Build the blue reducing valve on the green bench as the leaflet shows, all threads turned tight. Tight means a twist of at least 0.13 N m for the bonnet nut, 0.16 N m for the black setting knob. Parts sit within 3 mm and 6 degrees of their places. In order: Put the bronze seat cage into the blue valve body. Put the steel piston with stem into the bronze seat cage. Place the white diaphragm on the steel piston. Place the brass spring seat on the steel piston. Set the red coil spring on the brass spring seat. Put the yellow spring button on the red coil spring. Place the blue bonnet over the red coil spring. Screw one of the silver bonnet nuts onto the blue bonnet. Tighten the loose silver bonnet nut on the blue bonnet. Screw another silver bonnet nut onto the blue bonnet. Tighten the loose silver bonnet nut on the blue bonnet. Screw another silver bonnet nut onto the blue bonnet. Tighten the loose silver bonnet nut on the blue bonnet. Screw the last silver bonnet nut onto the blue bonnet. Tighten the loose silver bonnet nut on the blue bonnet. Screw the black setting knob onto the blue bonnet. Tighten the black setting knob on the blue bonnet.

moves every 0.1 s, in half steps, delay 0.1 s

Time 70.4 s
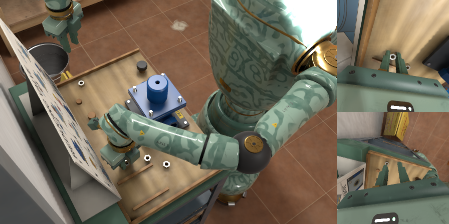C557 R440689427500600500545500589027e469636493 L483716349499600500567500574017e554660330

L505444564500432500500
L502446570502424498500
L502446572502422500500
L504446574500422500500
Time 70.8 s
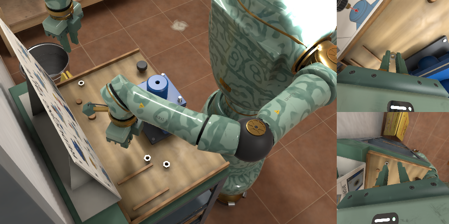C557 R440688427500600500545500589027e469636493 L483704363499600500522500598017e551647335

L504446574502420500500
L504446572502420500500
L504446570500422500500
L502448566500428500500
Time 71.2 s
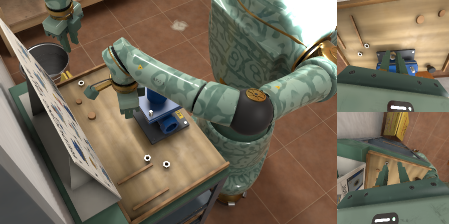C557 R440688427500600500545500589027e469636493 L484691381499600500456500590017e548633344

L503458560502436500500
L503482542502454500500
L501504524500472500500
L502506510
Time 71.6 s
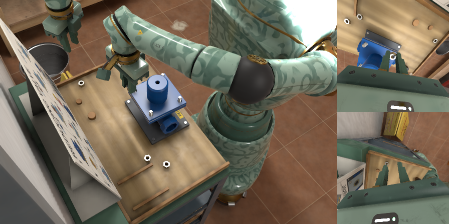C557 R440688427500600500545500589027e469636493 L485686390499600500428499569017e547626352

hold
hold
hold
L510506510
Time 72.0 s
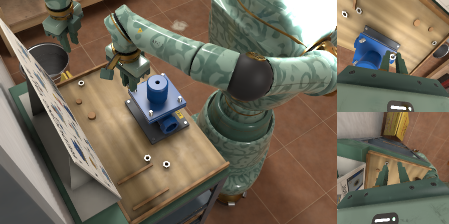C557 R440688427500600500545500589027e469636493 L485687391499600500426499567017e547626352

L520512516
L516510512
L506508504
L502510500500498498500
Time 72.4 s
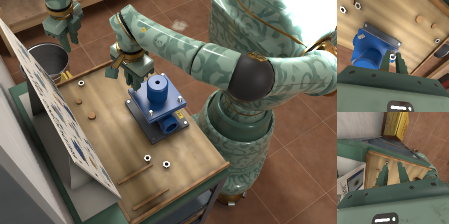C557 R440688427500600500545500589027e469636493 L488689393499600500426499567017e547626351

L502510500
L502512500
L502516500500510502500
L500512502500550500500
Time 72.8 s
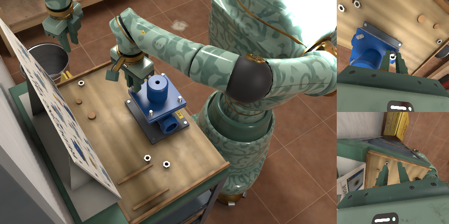C557 R440688427500600500545500589027e469636493 L488692393500600500426500568017e547628351

L500504502500594498500
L502502502500612500500
L502502502500616500500
L502502500500618498500
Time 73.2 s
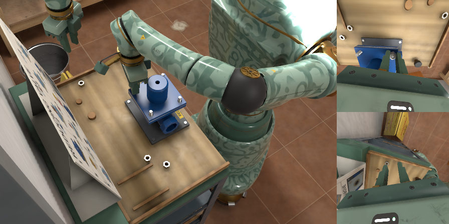C557 R440688427500600500545500589027e469636493 L488693393499600500486500599017e545636347

L502502500500618498500
L502502500500618498500
L502502500500618498500
L502504500500618500500
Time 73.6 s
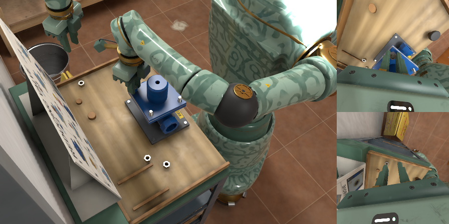C557 R440688427500600500545500589027e469636493 L488693394500600500569500572017e543646346

L500504498500616500500
L500504498500618498500e492552504
L500504498500620500500
L500504498500618500500
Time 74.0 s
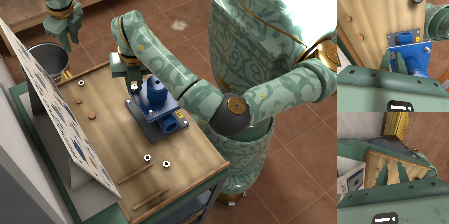C557 R440688427500600500545500589027e469637493 L488693394500600500600500492017e541656347

L498504498500618500500
L498504498500618500500e498522506
L498504498500616500500e500504500
L498504498500616500500e500502498
